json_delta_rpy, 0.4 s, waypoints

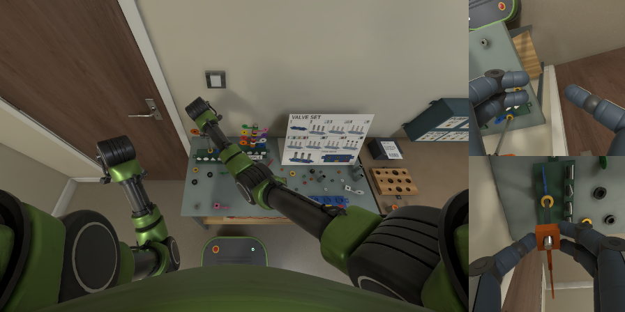R 648 143 990, 0 3 -100, -100 -1 0, 21, tips 0 -18 145, 12 20 146, -12 20 147. L 383 391 1061, 0 0 -100, 37 93 0, 36, tips 0 27 129, 12 -26 130, -12 -26 131. Base. Head 0 60. Camera 101 3 1700, 50 0 -87, 0 -100 0

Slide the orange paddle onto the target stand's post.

{"right": {"position": {"x": -1.0, "y": -4.1, "z": -92.7}, "rotation": {"roll": 23.9, "pitch": 0.2, "yaw": -0.1}, "grip": 0.05, "thumb": {"thumb_x": 0.0, "thumb_y": 13.1, "thumb_z": -5.0}, "index": {"index_x": 0.0, "index_y": -11.4, "index_z": -3.8}, "middle": {"middle_x": 0.0, "middle_y": -12.8, "middle_z": -4.8}}, "left": {"position": {"x": -0.2, "y": -0.4, "z": 0.2}, "rotation": {"roll": 0.1, "pitch": 0.0, "yaw": 0.0}, "thumb": {"thumb_x": 0.0, "thumb_y": -0.1, "thumb_z": -0.2}, "index": {"index_x": 0.0, "index_y": 0.7, "index_z": -0.1}, "middle": {"middle_x": 0.0, "middle_y": 0.2, "middle_z": -0.1}}, "base": {"forward": 0.0, "left": 0.1, "turn_left": 0.0}}
